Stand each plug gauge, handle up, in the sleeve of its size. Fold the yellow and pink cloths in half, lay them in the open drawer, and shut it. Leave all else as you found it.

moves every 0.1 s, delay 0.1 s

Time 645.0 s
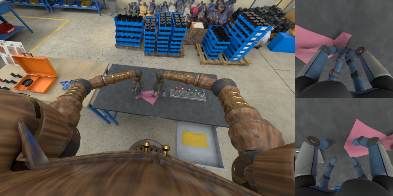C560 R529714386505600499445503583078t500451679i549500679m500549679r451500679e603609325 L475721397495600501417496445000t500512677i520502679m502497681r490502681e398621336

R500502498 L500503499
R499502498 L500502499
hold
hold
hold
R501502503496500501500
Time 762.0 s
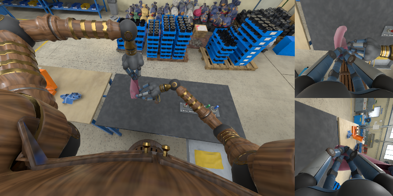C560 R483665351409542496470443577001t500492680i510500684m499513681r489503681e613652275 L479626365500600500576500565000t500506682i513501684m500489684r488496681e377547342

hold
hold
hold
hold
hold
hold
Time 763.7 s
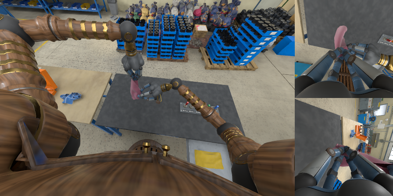C560 R487665350413549497467446577001t500492680i510500684m499513681r489503681e618648277 L478628365500600499560500580000t500506682i513501684m500489684r488496681e377546341

R510499498500501493500 L500504497500482500500e501500501
R510498497500500494500 L500504497500482500500e501500501
R510498498500500494500 L501504497500482499500e500501500
R510498498500500493500 L501504497500482499500
R510499497500500493500 L500504498500482500500
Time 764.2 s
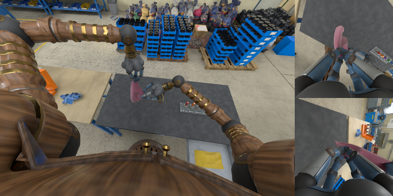C560 R493665350419559498461450578001t500492680i510500684m499513681r489503681e623643280 L478631364501600499528500596000t500506682i513501684m499489684r488496681e377547341

R510499497500501494500 L499504498500483500500
R511499497500501494500 L500504497500483500500
R511499497501500493500 L500504497500482500500e501500501
R510499498500500493500 L500504498500482500500e501499501
R510498498500500494500 L500503498500482500500e500503501
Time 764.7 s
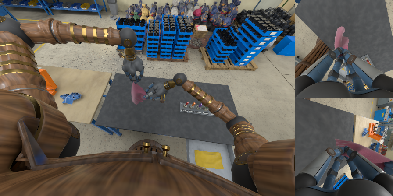C560 R499665349428569499456455578001t500492680i510500684m499513681r489503681e627638283 L478633363502600500494500600000t500506682i513501684m499489684r488496681e376547341

R509498498500500494500 L500504497500482500500
R509498498500500493500 L500504497500482500500e500503501
R509497498500500493500 L500504497499482499500e500501500
R509497498500501494500 L500504497499482499500
R509496498500501494500 L500504498500482500500
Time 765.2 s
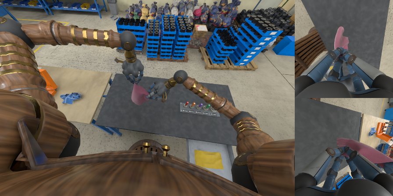C560 R504665348437578499451461578001t500492680i510500684m499513681r489503681e630631287 L478636362502600499460501592000t500506682i513501684m499489684r488496681e376548341

R509496499500500493500 L500504498500483500500
R509496499500500493500 L500504497500483500500
R508496499500500494500 L500504497499482500500e500501501
R508495499500500494500 L500504497499482500500
R509496499500500493500 L500504497500482500500
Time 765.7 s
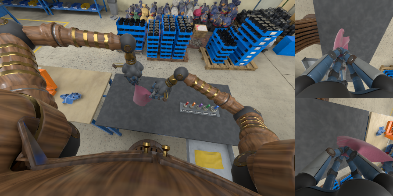C560 R509663348447585499447467579001t500492680i510500684m499513681r489503681e632625292 L478639362503600500431502572000t500506682i513501684m499489684r488496681e376549341

R509496499500501493500e503484512 L500504497500482499500
R508495499500500494500 L500504498500482499500
R508495499500500494500 L500504498499482500500
R508495499500500493500 L500503497499483500500
R509495500500500493500 L500503497500483500500e501502501
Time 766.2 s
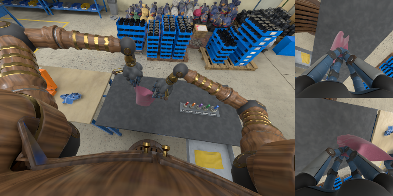C560 R514662348457590500444474579001t500492680i510500684m499513681r489503681e633618298 L478642361503600500410503544000t500506682i513501684m499489684r488496681e375551341

R508494500500501494500 L500504497500482500500
R508493500500501493500 L500504497499482500500
R507493500500500493500 L500504498499482499500e500502500
R506493500500500494500t500517489 L500504498500482499500e500502500
R506493500500500494500 L499504498499482500500e501505501
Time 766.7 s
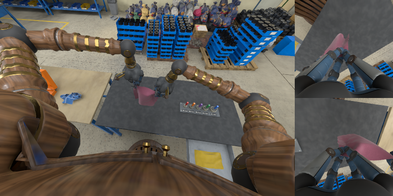C560 R519659349469595500442481579001t500492680i510500684m500513681r489503681e633610304 L478644360504600499401504511000t500506682i513501684m499488684r488496681e375552341

R507493501500501493500 L500504497499482500500
R506493501500501493500 L501504497499483500500
R505492501500500494500 L500504497499483500500
R505492501500500493500 L500504498499482500500
R505492501500500493500 L500504498500482500500e501504501
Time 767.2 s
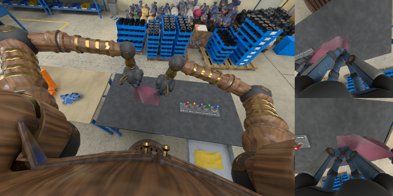C560 R523655350481598500441488580001t500492680i510500684m500513681r489503681e631602310 L478647360504600499403504476000t500506682i513501684m499488684r488496681e374555340

R504492501500501494500 L500504497500484500500e501502501
R503492500500501495500 L500503497499486500500
R503493500500500496500 L500502498499488499500
R502495500500500496500 L500502498500489499500
R501496500500500497500 L501501498500492500500
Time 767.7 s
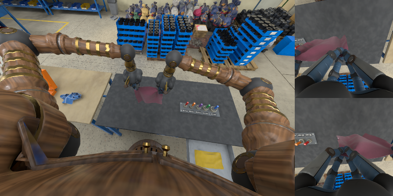C560 R525651351491600500441495580001t500492680i510500684m500513681r489503681e628596315 L477649359505600499414504448000t500506682i513501684m499488684r488496681e374556340

R501497500500500498500 L501501498500495500500
R502498500 L501500498500497500500
hold
hold
hold
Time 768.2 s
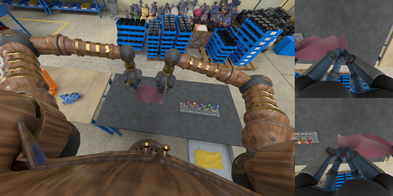C560 R526650352495600500441497580001t500492680i510500684m500513681r489503681e627594317 L477650359505600499420504441000t500506682i513501684m499488684r488496681e374557340

hold
hold
L501499499
hold
hold
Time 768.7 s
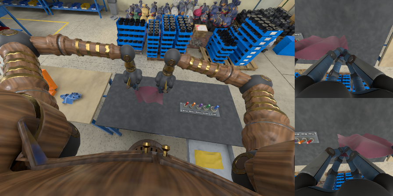C560 R526650352495600500441497580001t500492680i510500684m500513681r489503681e627594317 L478649359505600499420504441000t500506682i513501684m499488684r488496681e374557340

hold
hold
hold
hold
hold
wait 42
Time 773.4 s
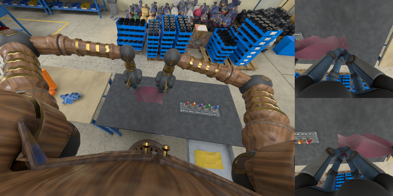C560 R526650352495600500441497580001t500492680i510500684m500513681r489503681e627594317 L478649359505600499420504441000t500506682i513500684m499489684r488496681e374557340

B498498500
B494495500
B488491500
R502498496501500500500 B482486500
B476481500
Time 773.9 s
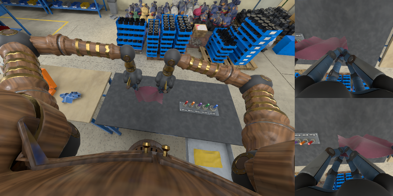C560 R526650351495600500441497580001t500492680i510500684m500513681r489503681e627594317 L478650358505600499420504441000t500506682i513500684m499489684r488496681e374557340

B470477500
B466473500
B462469500
B458466501
B454464501
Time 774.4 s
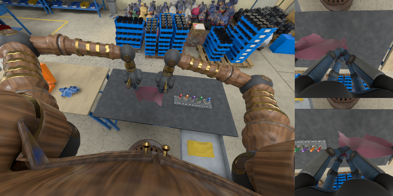C560 R526650351495600501441496580001t500492680i510500684m500513681r489503681e626594319 L478649358505600499420504441000t500506682i513500684m499489684r488496681e373557342

B451462500
B449460500
B447458500
B446457500
R501500499 B445457500
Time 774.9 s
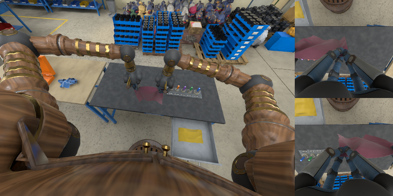C560 R526649351495600501441496580001t500492680i510500684m500513681r489503681e625594320 L478649359505600499420504441000t500506682i513500684m499489684r488496681e372557343

B445456501
B446457501
B447458500
B449460500
B452462500
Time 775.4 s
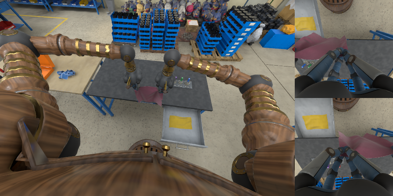C560 R526650352495600501441496580001t500492680i510500684m500513681r489503681e625594321 L478649359505600499420504441000t500506682i513500684m499489684r488496681e372557344

B455464500
L500500500 B458466500
B462470501
B467474500
B471478500
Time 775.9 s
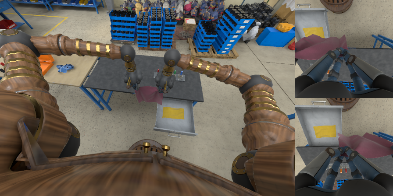C560 R526650352495600501441496580001t500492680i510500684m500513681r489503681e625594320 L477649359505600499420504441000t500506682i513500684m499489684r488496681e372558343

B476481500
B482486500
B488491500
B494495500
hold
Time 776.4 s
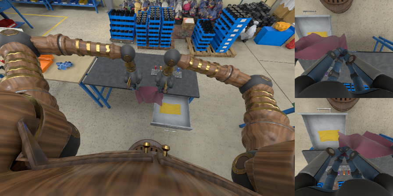C560 R526650352495600501441496580001t500492680i510500684m500513681r489503681e626594319 L478649360505600499420504441000t500506682i513500684m499489684r488496681e373558342

hold
hold
hold
hold
hold
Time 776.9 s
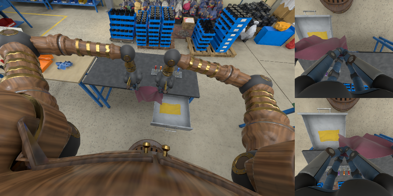C560 R526650351495600501441496580001t500492680i510500684m500513681r489503681e627594317 L478650359505600499420504441000t500506682i513500684m499489684r488496681e374557340

hold
hold
hold
hold
hold
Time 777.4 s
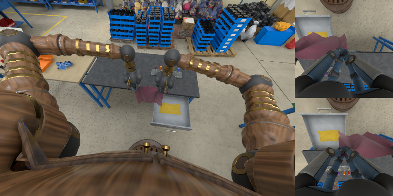C560 R526650352495600501441496580001t500492680i510500684m500513681r489503681e627594317 L478650359505600499420504441000t500506682i513500684m499488684r488496681e374557340

hold
hold
hold
hold
hold
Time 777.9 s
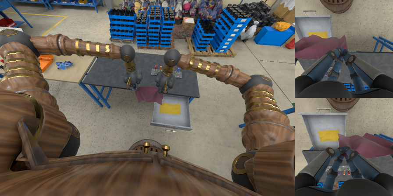C560 R526650352495600501441496580001t500492680i510500684m500513681r489503681e627594317 L478650359505600499420504441000t500506682i513500684m499488684r488496681e374557340

hold
hold
hold
hold
hold
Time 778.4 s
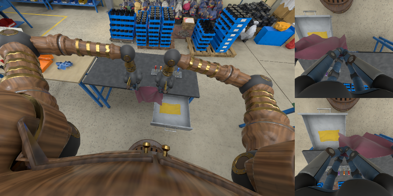C560 R526650352495600501441496580001t500492680i510500684m500513681r489503681e627594317 L478650359505600499420504441000t500506682i513500684m499488684r488496681e374557340

hold
hold
hold
hold
hold
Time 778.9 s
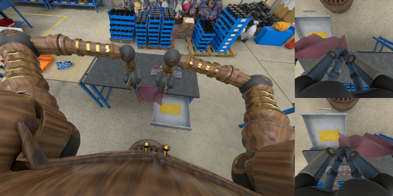C560 R526650352495600501441496580001t500492680i510500684m500513681r489503681e627594317 L478650359505600499420504441000t500506682i513500684m499488684r488496681e374557340

hold
hold
hold
hold
hold
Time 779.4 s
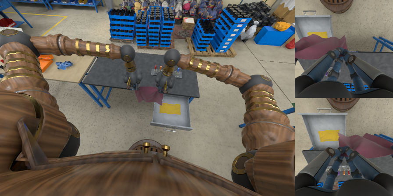C560 R526650352495600501441496580001t500492680i510500684m500513681r489503681e627594317 L478650359505600499420504441000t500506682i513500684m499488684r488496681e374557340

hold
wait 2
R512505500 L511504500
R524511502 L523509502
R534516504 L533514504
R539518505 L539516505e536513523
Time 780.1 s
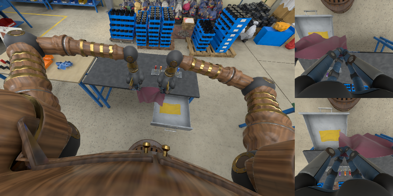C560 R531652352495600501441496580001t500492680i510500684m500513681r489503681e631595314 L483652360505600499420504441000t500506682i513500684m499488684r488496681e379560344

R541520505e524504474 L540517505e539513521
R540519505 L539516505e538514519
R539519504 L538516505
R538519504 L537517504
R538519505 L537517505
